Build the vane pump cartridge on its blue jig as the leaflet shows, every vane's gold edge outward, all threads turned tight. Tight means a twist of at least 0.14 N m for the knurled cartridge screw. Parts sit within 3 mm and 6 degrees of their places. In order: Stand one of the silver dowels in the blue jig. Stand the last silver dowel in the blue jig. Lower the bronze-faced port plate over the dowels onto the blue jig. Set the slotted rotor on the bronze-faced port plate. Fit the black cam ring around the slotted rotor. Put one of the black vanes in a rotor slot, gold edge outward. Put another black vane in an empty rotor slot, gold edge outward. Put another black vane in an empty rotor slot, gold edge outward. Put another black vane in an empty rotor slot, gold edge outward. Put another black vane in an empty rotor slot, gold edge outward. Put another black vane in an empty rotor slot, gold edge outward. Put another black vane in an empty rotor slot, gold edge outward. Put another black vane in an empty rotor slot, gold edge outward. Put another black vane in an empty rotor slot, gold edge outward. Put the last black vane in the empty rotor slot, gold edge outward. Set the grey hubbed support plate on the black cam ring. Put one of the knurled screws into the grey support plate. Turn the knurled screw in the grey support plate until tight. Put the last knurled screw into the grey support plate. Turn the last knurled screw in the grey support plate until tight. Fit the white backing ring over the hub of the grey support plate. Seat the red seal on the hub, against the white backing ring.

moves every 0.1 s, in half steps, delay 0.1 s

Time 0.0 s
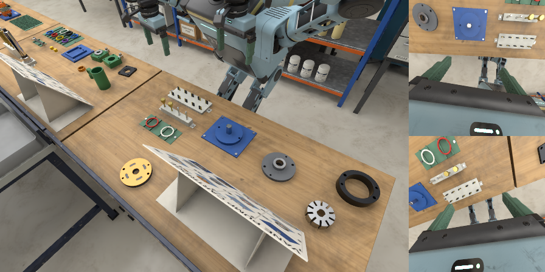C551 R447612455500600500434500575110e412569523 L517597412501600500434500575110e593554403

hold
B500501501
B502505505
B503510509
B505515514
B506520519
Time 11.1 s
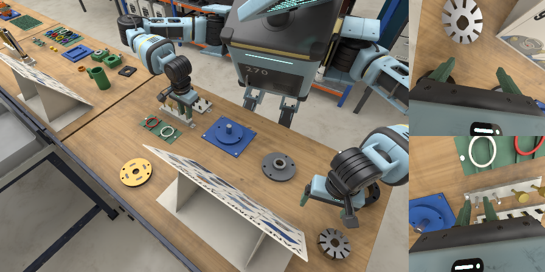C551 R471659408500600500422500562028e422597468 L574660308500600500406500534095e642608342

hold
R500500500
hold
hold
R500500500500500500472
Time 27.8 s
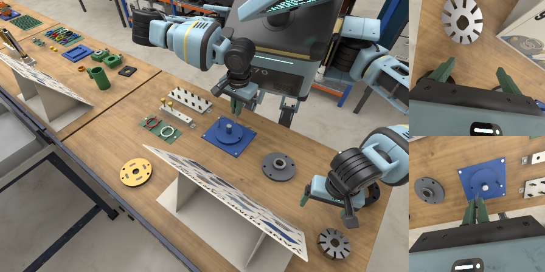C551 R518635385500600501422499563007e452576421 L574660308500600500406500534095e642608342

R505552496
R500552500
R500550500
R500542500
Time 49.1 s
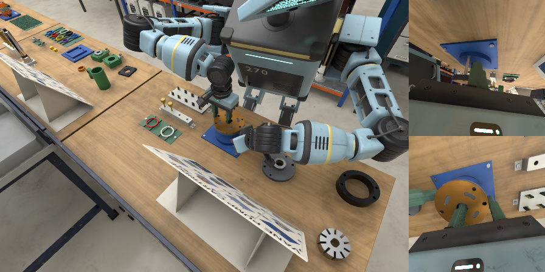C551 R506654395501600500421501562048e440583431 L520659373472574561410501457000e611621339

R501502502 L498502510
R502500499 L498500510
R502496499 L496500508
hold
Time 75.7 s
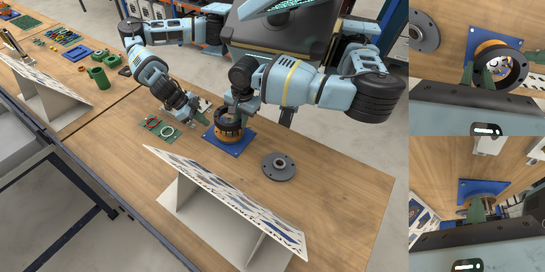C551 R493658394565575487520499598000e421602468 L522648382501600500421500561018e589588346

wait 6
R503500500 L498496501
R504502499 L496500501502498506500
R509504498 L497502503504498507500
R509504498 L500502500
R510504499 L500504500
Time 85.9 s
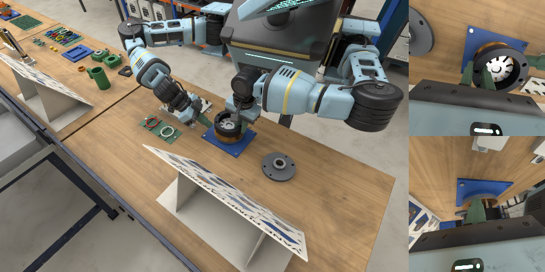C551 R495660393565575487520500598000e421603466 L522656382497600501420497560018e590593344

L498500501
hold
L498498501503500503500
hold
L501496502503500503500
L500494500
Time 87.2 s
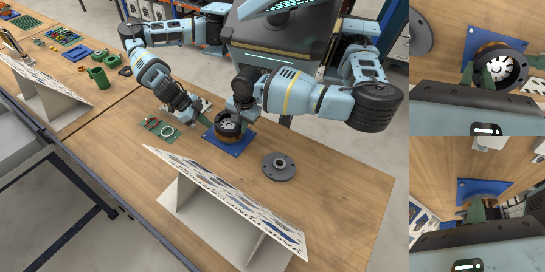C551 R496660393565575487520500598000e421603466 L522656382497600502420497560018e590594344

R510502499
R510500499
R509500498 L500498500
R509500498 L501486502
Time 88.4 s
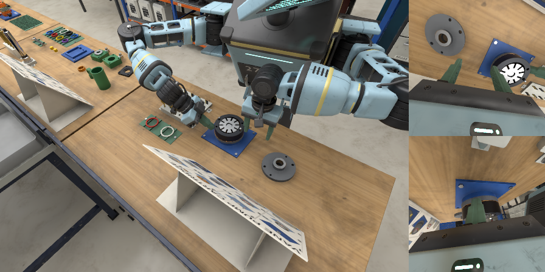C551 R497662393565575487521499598000e422603464 L535646369498600501413498549066e607590341

R501508502 L569528429499480498500
R498504501 L559534440499484498500
R494504502 L545542454499488498500
R483498504 L523542475499494498500
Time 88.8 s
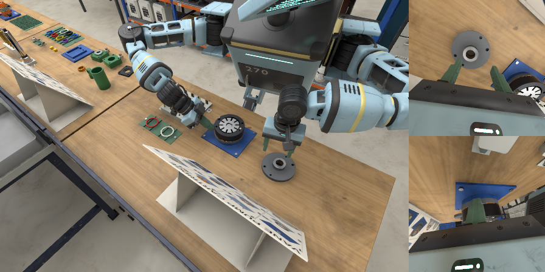C551 R497664393565575487520500598000e422605464 L551654353499600500406499535066e625595340

R473492505 L508534491
R461482507 L502520499
R455474509
R451470510
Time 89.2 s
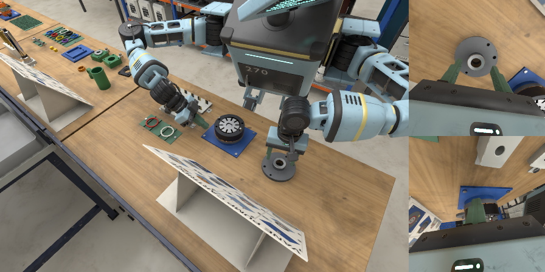C551 R490661394565575487520500598000e421605469 L553660351500600500406500534066e628599340

R448470510e497492537
R455472509e499488527
R467480507
R483490504
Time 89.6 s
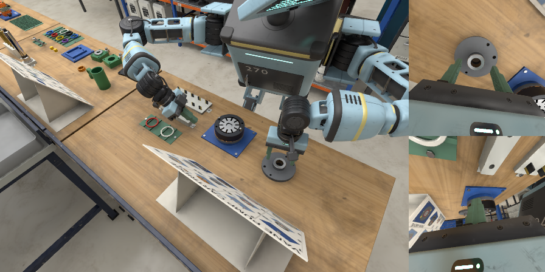C551 R480655396565574487520500598000e420603476 L553660351500600500406500534066e628599340

hold
hold
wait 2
L500496500
L500490500
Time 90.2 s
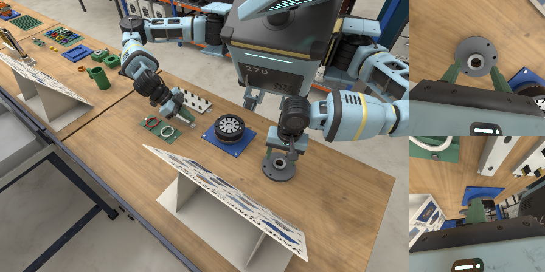C551 R479655397565575487520500598000e420603477 L553660351500600500406500534066e628599340

L500488500
L500490500
L500494500
hold
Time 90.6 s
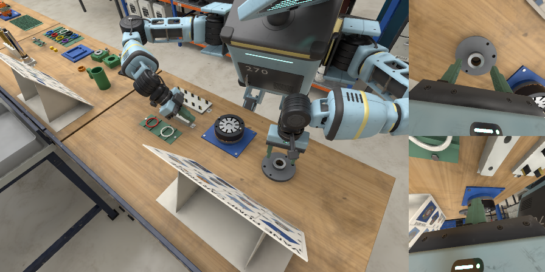C551 R479655397565575487520500598000e420603477 L553658351500600500406500534066e628598340

hold
B499500499
B493503489
L500500500 B482508472
B471513455
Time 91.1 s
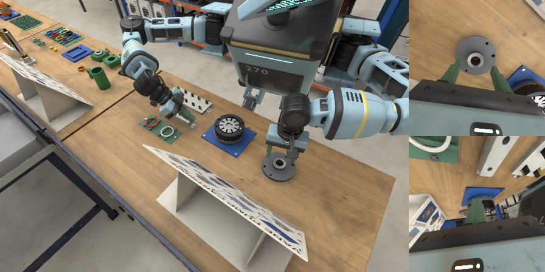C551 R479655398565575486521499598000e421603480 L552658351500600500406500535066e628598340

B464516445
B463517444
B468515452
B478510465
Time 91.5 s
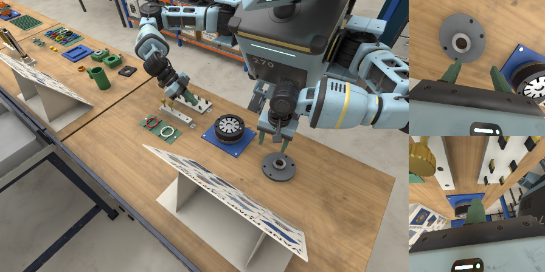C551 R482654423562575476536500593000e437603511 L548658365500600500413500549066e620598342

B490504483
R495502497
hold
L499500498
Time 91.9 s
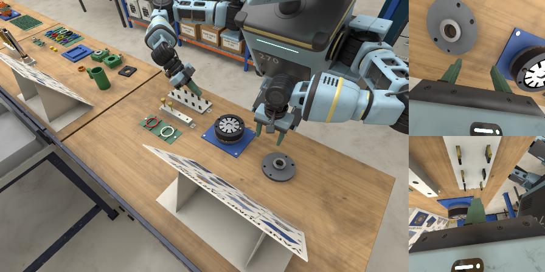C551 R485654433560575472542500591000e446603524 L546658371500600500416500554066e617598343

hold
hold
hold
hold
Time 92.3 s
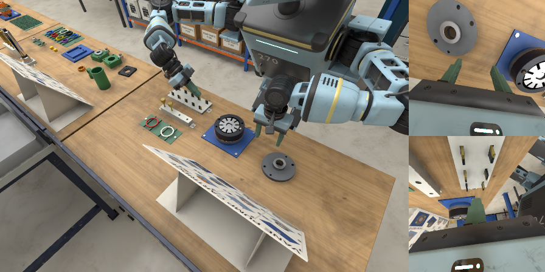C551 R484654432561575472542500591000e445603523 L546658370500600500416500554066e617597343

R500502506507504512516
R500504513518508524500
R501504520530514545500
R499506530540520563500
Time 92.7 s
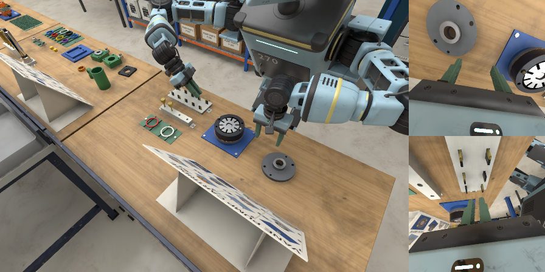C551 R484655433553581476545498590016e445601523 L546658370500600500416500554066e617597343

R496514532541524570500e502434431
R495522528531522562500e509438417
R496528517518514540500
R498532507509506516500
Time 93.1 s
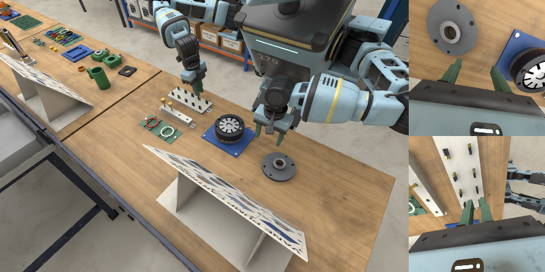C551 R484658439507600497559499581016e446588509 L546658370500600500416500554066e617597343

R500522503
R500508500500502500500
R500500500
hold
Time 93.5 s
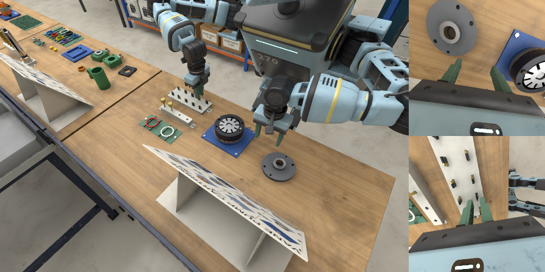C551 R483662440500600500561500579016e446588505 L546658370500600500416500554066e617597343

hold
hold
hold
R497502503 L505496488500496500500
R495506507500502500500 L512490471500490500500
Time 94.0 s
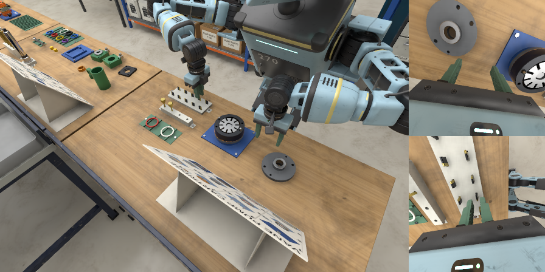C551 R483662440500600500562500579016e446588505 L546658370500600500416500554066e617597343

R495510507 L520486446500482500500
R500514503 L529486426500474500500
R500516500 L531498422500474500500
R500514500 L526512434500478500500
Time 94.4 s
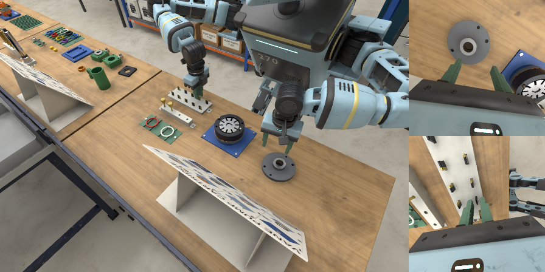C551 R483665441500600500562500578016e445590506 L551655357500600500408500540066e624598343

R500508500 L516526460500486500500
L506530485
L502520496
hold
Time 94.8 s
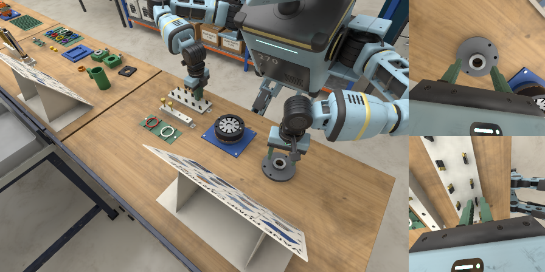C551 R483666441500600500562500578016e445590506 L554660350500600500405500533066e630601343

hold
hold
R500500500500500500484
hold
hold
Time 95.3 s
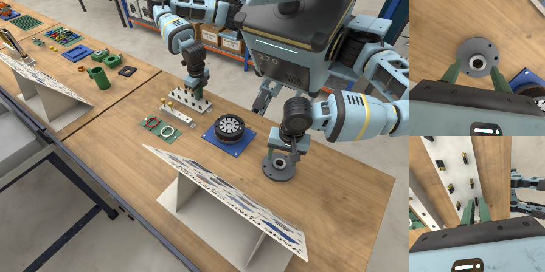C551 R483666441500600500562500578005e445590506 L554660350500600500405500533066e630601343

hold
R500492500
R500476500
R502454496500498500500
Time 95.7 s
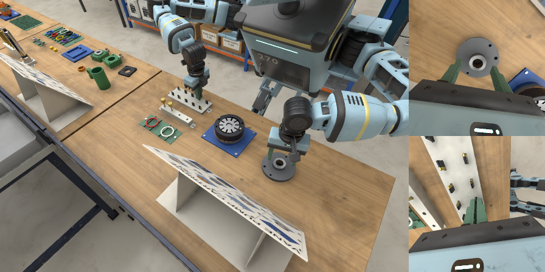C551 R483665441500600500562500578003e445590506 L554660350500600500406500533066e630601343

R506432492500494500500e510464502
R519428473500480500500 Le496492501
R538440449502462499500 L500500500
R555454428502446499500
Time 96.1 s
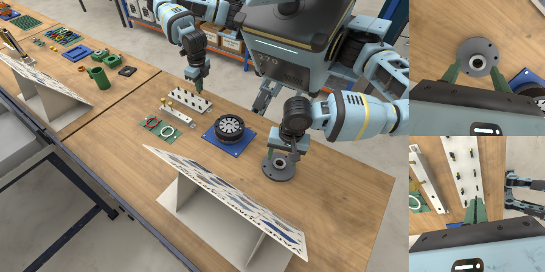C551 R486651437500600500554500584003e447584505 L554660350500600500406500533066e630601343

R561462420500440500500
R562466419500440500500e533474399
R564466418500438500500e538478403
R565474416500438500500e542488404
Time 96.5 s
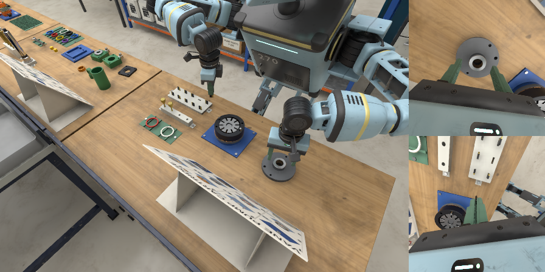C551 R499643420500600501512499599003e452577484 L554660350500600500406500533066e630600343

R565486416499436498500e546500406
R563496416499438498500
R562502419499438498500
R553516432498448501500
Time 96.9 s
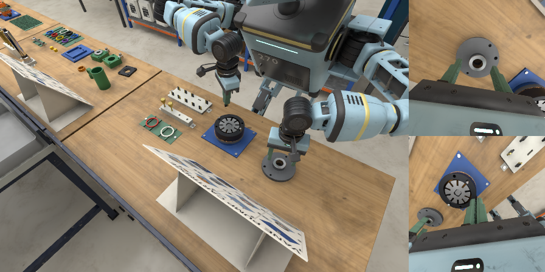C551 R513640402500600501465499594003e462577463 L554660350500600500406500533066e630600343

R535530455498464501500
R519538476499482498500
R505538491499492498500
R500528497
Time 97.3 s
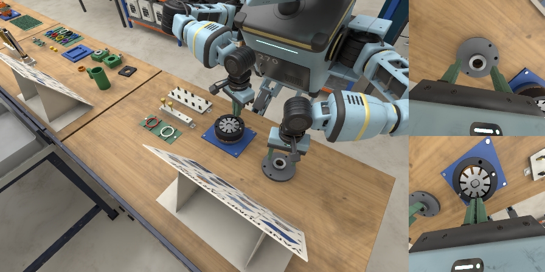C551 R520647393500600500444500583003e469582451 L554660350500600500406500533066e630600343

R500514500
hold
hold
hold
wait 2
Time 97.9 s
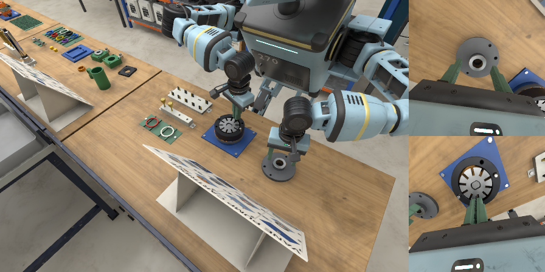C551 R520649393500600500444500583003e469584451 L554660350500600500406500533066e630600343

hold
R498500501500502500500
R497500505500504500500
R498502507
hold
R500502500
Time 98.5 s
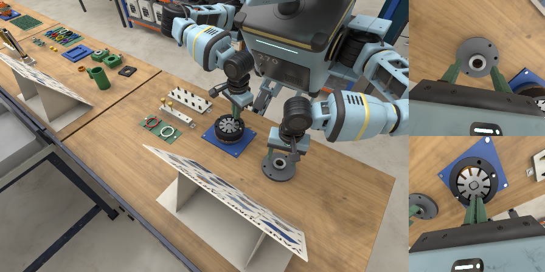C551 R519650394500600500445500584003e468584451 L554660350500600500406500533066e630600343

R500506500e504492499
R500510500e505498496
R500510500
R500510500
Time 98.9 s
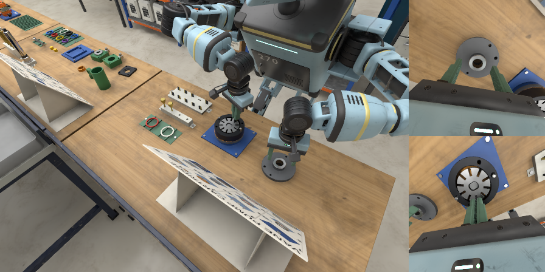C551 R519651394500600500445500584003e469584451 L554660350500600500406500533066e630600343

R500510500
R500510500
R500510500
R500510500500500500513
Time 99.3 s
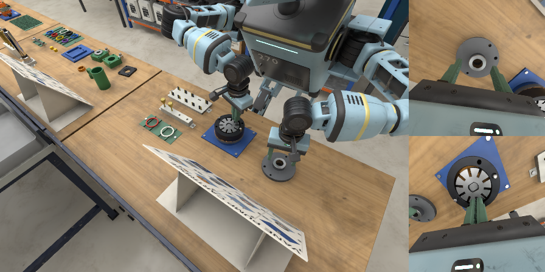C551 R519653394500600500445500584003e468585451 L554660350500600500406500533066e630600343

R500510500
R500506500
hold
R500500500
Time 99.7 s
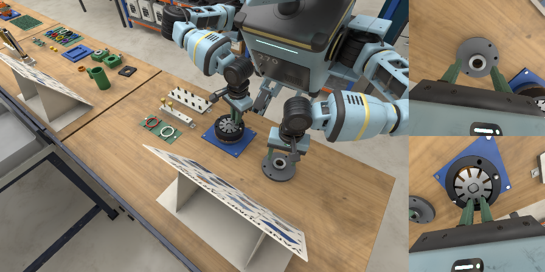C551 R519655394500600500445500584016e468586450 L554660350500600500406500533066e630600343

hold
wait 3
R500484500
R497466503500504500500
R487456519500516500500
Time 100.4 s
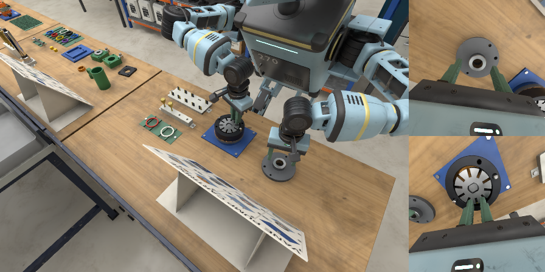C551 R519654394500600500445500584016e468586451 L554661350500600500406500533066e630600343

R474458537500534500500
R456472563500554500500e463466565
R443490579500568500500
R438504588500576500500
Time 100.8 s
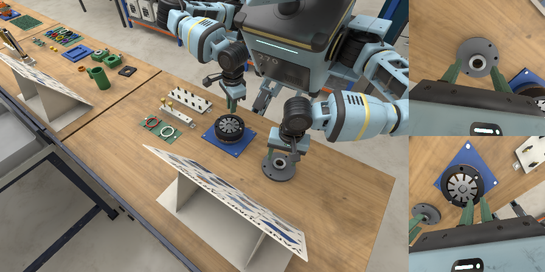C551 R514645402500600500467500595016e463579460 L554661350500600500406500533066e630600343

R438516588500578500500
R439528586501576502500e459502592
R443538582503574500500e465506589
R450540574500566500500
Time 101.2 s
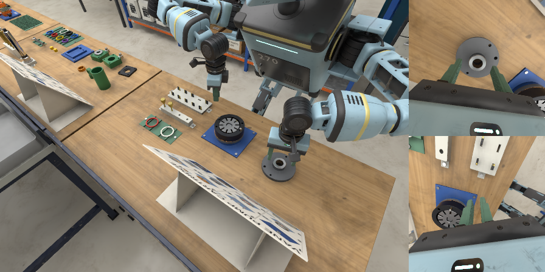C551 R502648418500600499517501599016e453578480 L554660350500600500406500533066e630601343

R456542563500556500500
R471548540500536500500
R487552519500518500500
R497548505
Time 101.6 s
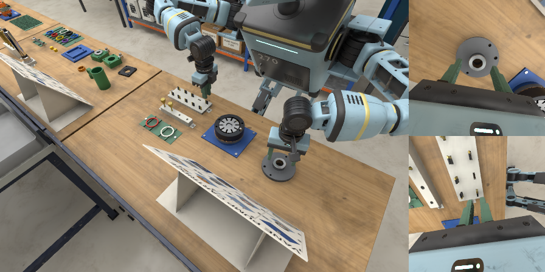C551 R491658434500600499561500580016e448583495 L554660350500600500406500533066e630600343

R498538501
R500520500
R500506500
hold
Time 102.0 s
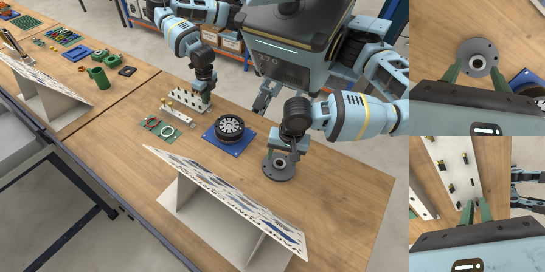C551 R491666435500600499563500578016e447588494 L554660350500600500406500533066e630600343

hold
hold
R500500500500500500484
hold
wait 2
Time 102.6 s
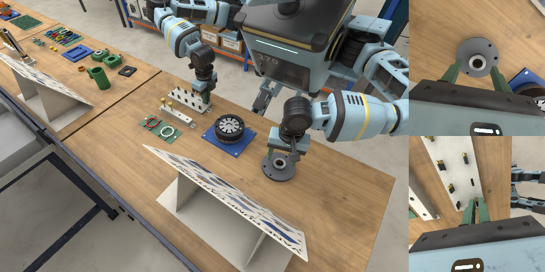C551 R491666435500600499563500578004e447588494 L554660350500600500406500533066e630600343

R500490500e504488499
R500476500
R502454499500498500500
R502432493500492500500
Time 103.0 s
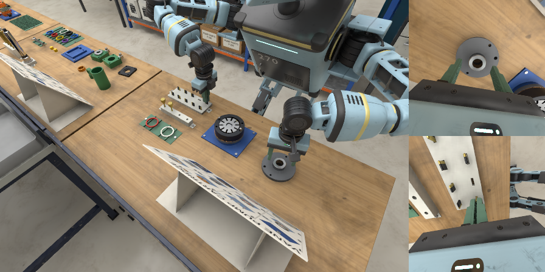C551 R491664435500600499562500578003e447586495 L554660350500600500406500533066e630600343

R509426474500474500500
R520436446503446500500e520466452
R528446424503424500500e526474426
R533450412500412500500e528484419
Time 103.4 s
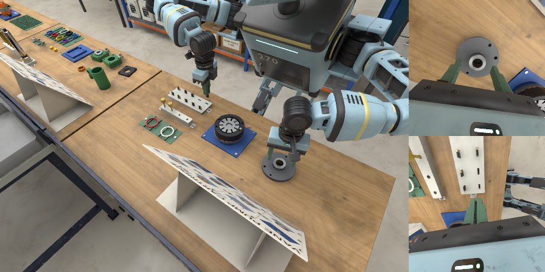C551 R493649429500600500544500590003e450579491 L554660350500600500406500533066e630600343

R533460409500406500500e531492416
R534472406500402500500e534502414
R537486407500402500500e536516412
R535496405499402498500e540522414
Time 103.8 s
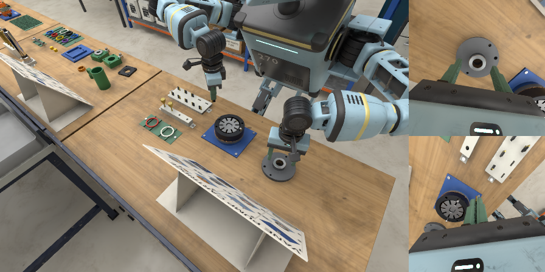C551 R500641409500600501477499597003e457577473 L554660350500600500406500533066e630600343

R533504409499404498500e544522421
R532506413500408500500
R528514427498424501500
R519528451498448501500
